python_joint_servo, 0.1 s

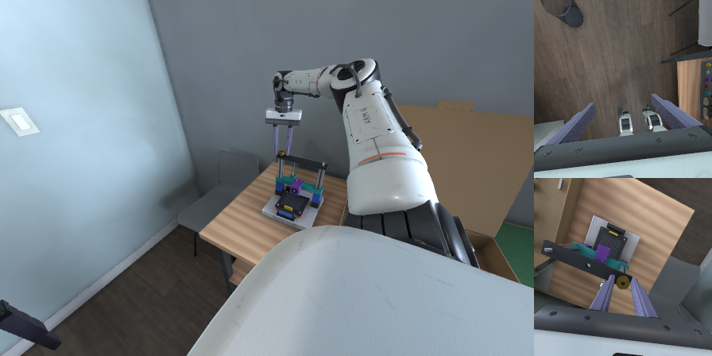R joints -37 118 9 47 -53 85 -140, 396 -694 264, 0 -1 -100, 96 28 0, 38. L joints 85 25 -79 92 -94 99 -115, 479 95 192, 0 0 -100, 0 -100 0, 128. Torso joints 405. Base. Head -60 34. Camera 114 -77 592, 41 -72 -57, -87 -50 0
right.servo_j([-0.642, 2.061, 0.165, 0.815, -0.932, 1.480, -2.443])
right.gripper.move(0.038)
left.servo_j([1.481, 0.444, -1.382, 1.599, -1.648, 1.722, -1.999])
left.gripper.move(0.128)
torso.move(0.405)
base.move(0.000, 0.000, 0.000)
head.move(-1.051, 0.601)

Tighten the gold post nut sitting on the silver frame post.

right.servo_j([-0.642, 2.060, 0.164, 0.815, -0.932, 1.480, -2.442])
right.gripper.move(0.018)
head.move(-1.049, 0.601)
